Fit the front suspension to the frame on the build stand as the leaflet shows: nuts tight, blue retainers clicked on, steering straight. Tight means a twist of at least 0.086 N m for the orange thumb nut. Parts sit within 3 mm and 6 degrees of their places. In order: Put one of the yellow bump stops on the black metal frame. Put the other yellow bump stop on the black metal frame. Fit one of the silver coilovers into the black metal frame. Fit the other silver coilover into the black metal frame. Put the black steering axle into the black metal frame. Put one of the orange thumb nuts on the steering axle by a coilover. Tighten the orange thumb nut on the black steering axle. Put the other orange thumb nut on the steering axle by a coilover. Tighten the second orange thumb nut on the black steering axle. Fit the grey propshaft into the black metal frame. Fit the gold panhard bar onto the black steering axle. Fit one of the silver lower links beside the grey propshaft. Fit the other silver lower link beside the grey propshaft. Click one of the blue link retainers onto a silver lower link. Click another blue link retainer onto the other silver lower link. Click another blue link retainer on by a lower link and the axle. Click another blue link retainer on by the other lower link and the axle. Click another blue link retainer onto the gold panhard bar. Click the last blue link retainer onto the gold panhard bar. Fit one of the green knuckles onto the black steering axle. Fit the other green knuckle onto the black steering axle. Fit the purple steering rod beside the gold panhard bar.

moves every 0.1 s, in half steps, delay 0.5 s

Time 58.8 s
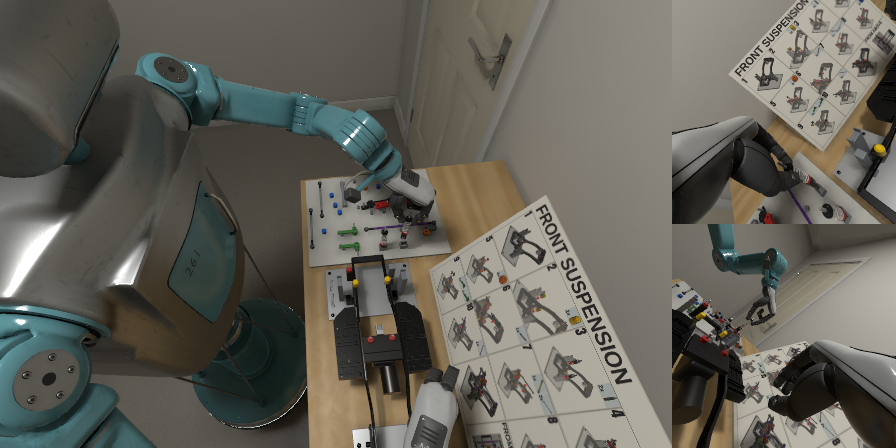C556 R535647272536582544531445578012t515533624i521560625m504560625e448648226 L533647351501600499402501520003t515467624i516441626m507456565e477631415

L493482470497538499500
L491484471498538501500
L493484470498536501500
L493486470497536499500
L493490470497538499500
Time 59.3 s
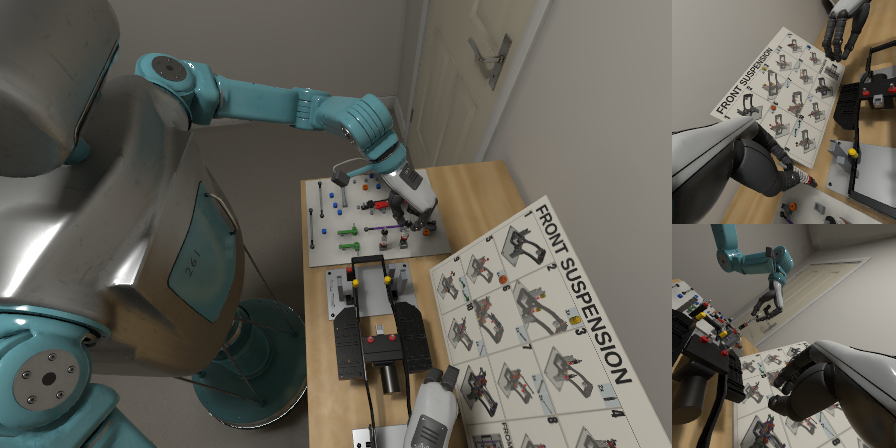C556 R535647272536582544531445578012t515533624i521560625m504560625e448648226 L531640343502600499415502553003t515467624i516441626m507456565e480627415

L493490470497538499500
L493492472497538499500
L493496472498538501500
L493498472498538501500
L493502472497536499500
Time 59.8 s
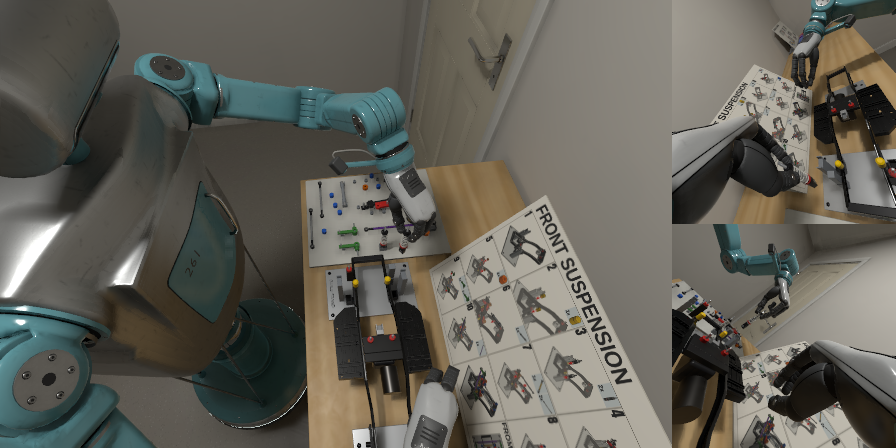C556 R535647272536582544531445578012t515533624i521560625m504560625e448648226 L528636336501600497438503578003t515467624i516441626m507456565e483624412

L492508473497536499500
L493516475498538501500
L494530478500536500500
L497544484500530500500
L498554492500516500500
